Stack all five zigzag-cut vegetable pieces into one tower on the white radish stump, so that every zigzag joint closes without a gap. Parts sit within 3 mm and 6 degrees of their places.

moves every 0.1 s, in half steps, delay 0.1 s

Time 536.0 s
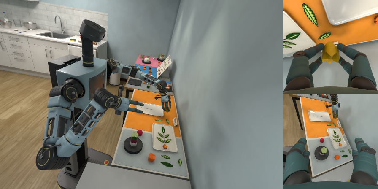C531 R503615415550560562586467462112t519434631i519566631m481566631r481434631e433636347 L584675509541589481543499590029t519522631i519477631m481477631r481523630e499623564

L411470395498526500500
L410474393498526502500
L410476393500526502500
L410478393500526502500
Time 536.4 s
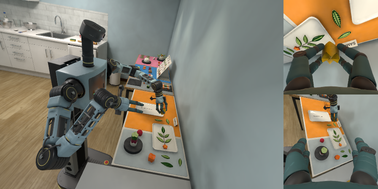C531 R503615415550560562586467462112t519434631i519566631m481566631r481434631e433636347 L569670492538589475555499583029t519522631i519477631m481477631r481523630e499623564

L410478393500526500500
L410480393500526500500
L410482393500526502500
L411484395500526502500
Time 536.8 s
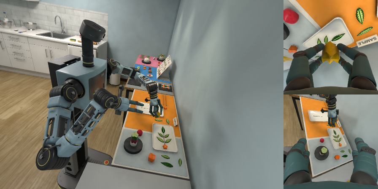C531 R503615415550560562586467462112t519434631i519566631m481566631r481434631e433636347 L555667473534589471567499575029t519522631i519477631m481477631r481523630e503626558

L411486395500526502500
L411486395500524500500
L411486395500524500500
L411488395498522500500
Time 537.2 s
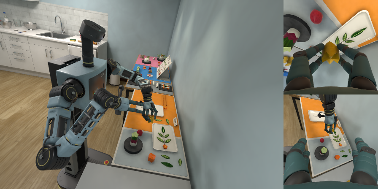C531 R503615415550560562586467462112t519434631i519566631m481566631r481434631e433636347 L541665455529590467577499564029t519522631i519477631m481477631r481523630e508630547

L411490395498522502500
L413490399500520502500
L418490404500520500500i500508498m500508498r500493499
L432492421500516500500
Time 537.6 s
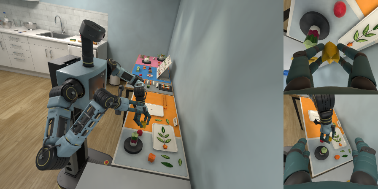C531 R503615415551560562586467462112t519434631i519566631m481566631r481434631e433636347 L526663438524590464584500554029t519522631i519477631m481477631r481523630e512634531

L447494441498512500500
L467496466
L484498486
hold
